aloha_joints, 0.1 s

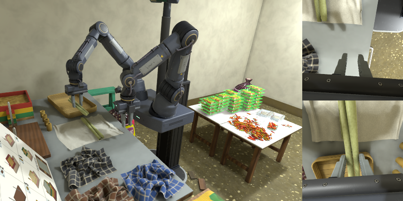R joints -6 38 14 95 -34 59 -56, 489 -117 868, 0 0 -100, 100 7 0, 30. L joints 8 13 10 121 -29 50 -71, 369 231 883, 0 0 -100, -100 4 0, 24. Torso joints 446. Base. Camera 836 997 1390, -57 -72 -39, -80 59 7
[0.142, 0.218, 0.178, 2.117, -0.509, 0.878, -1.240, 0.22, -0.097, 0.658, 0.250, 1.662, -0.585, 1.028, -0.980, 0.27, 0.446, 0.000, 0.000, 0.000]

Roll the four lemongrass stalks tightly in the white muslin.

[0.142, 0.218, 0.178, 2.116, -0.509, 0.878, -1.241, 0.22, -0.181, 0.702, 0.253, 1.642, -0.582, 1.034, -0.886, 0.24, 0.446, 0.000, 0.000, 0.000]
